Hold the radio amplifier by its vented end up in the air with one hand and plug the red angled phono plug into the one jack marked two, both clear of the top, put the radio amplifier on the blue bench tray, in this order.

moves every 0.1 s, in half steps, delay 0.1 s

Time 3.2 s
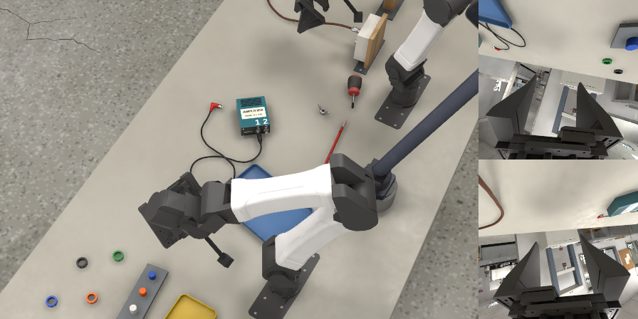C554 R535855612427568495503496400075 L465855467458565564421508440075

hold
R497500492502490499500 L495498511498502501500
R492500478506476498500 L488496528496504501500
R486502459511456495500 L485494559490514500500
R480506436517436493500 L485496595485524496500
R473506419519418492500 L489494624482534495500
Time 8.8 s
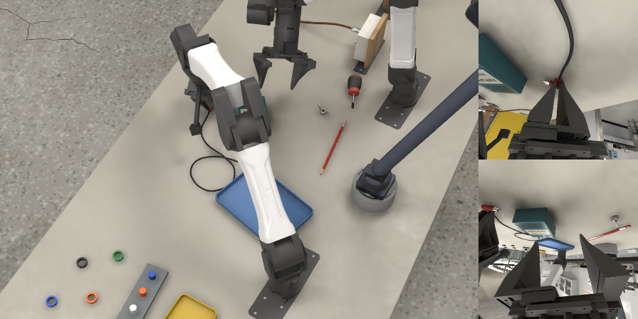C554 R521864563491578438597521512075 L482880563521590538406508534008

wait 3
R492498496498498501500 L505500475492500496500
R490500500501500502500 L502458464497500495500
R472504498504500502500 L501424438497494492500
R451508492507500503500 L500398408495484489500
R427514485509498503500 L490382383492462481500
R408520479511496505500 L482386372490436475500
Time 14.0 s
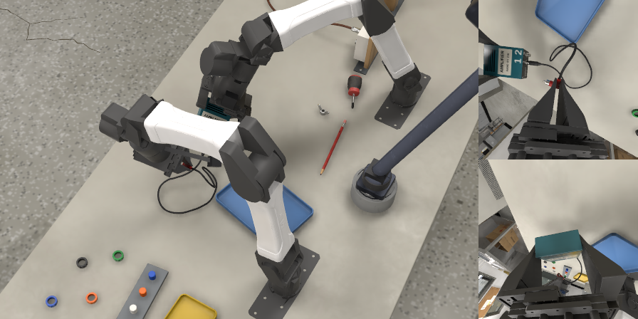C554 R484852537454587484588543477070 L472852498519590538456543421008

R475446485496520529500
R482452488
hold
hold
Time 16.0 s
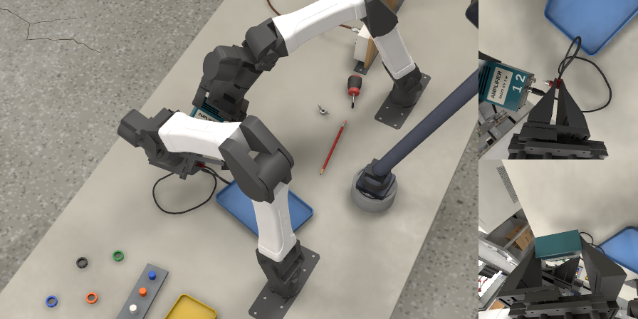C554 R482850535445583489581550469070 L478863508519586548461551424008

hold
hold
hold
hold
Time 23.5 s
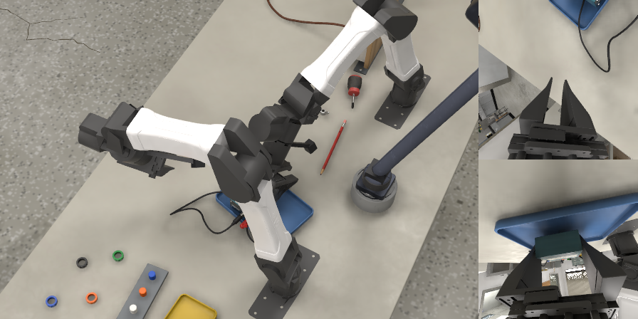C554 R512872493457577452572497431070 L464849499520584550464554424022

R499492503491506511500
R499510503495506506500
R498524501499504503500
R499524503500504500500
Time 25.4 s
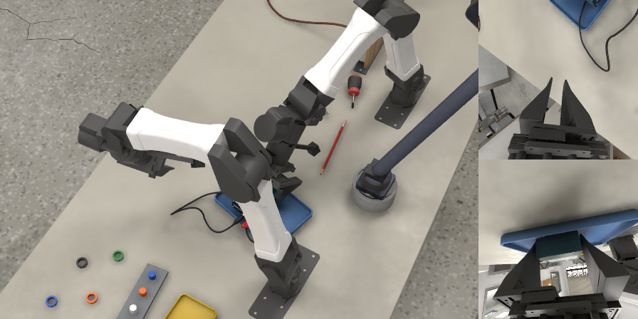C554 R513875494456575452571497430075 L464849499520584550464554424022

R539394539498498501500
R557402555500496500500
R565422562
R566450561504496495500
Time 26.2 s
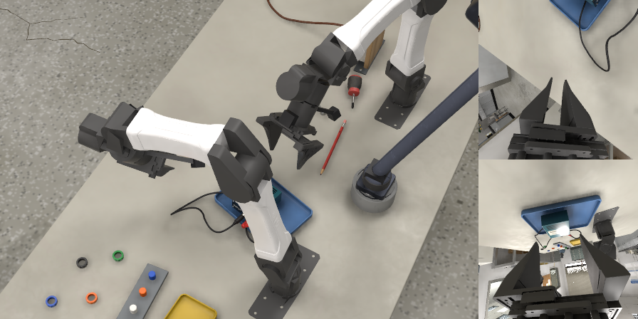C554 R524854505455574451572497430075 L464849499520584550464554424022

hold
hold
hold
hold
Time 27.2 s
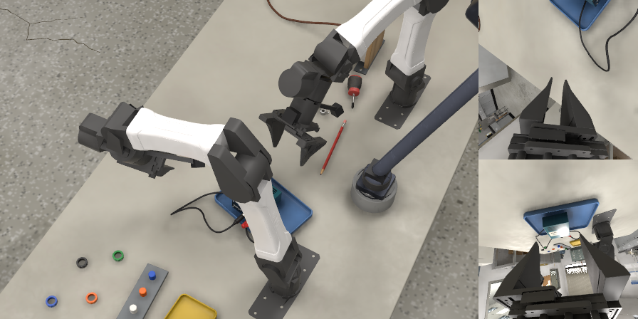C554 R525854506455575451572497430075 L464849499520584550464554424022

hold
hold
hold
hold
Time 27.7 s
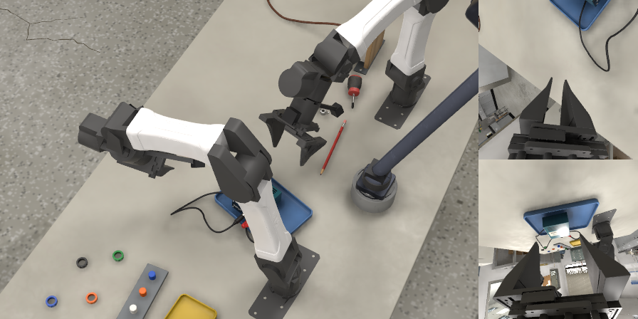C554 R525854506455575451572497430075 L464849499520584550464554424022

done
